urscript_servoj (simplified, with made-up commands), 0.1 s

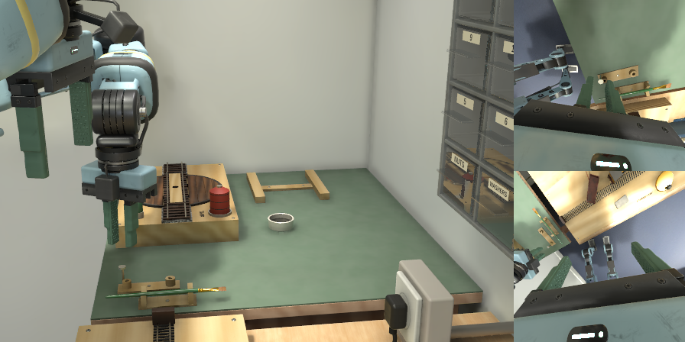R joints 135 25 -67 102 -69 115 -95, 422 -95 1119, 0 0 -100, 0 -100 0, 110. L joints 134 54 -107 134 93 -78 -24, 372 204 881, -1 -4 -100, 97 -23 0, 23. Torso joints 365. Base. Camera 721 -743 1316, -13 94 -31, 99 13 0
right: servoj([2.3561, 0.4297, -1.1625, 1.7877, -1.1958, 2.0053, -1.6500])
right: rq_move(0)
left: servoj([2.3358, 0.9390, -1.8645, 2.3427, 1.6225, -1.3674, -0.4235])
left: rq_move(202)
set_torso([0.365])
set_base([0.000, 0.000, 0.0000])

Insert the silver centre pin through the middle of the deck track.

right: servoj([2.3562, 0.4292, -1.1622, 1.7885, -1.1953, 2.0046, -1.6487])
left: servoj([2.3100, 0.8680, -1.8730, 2.3288, 1.5814, -1.3653, -0.3831])
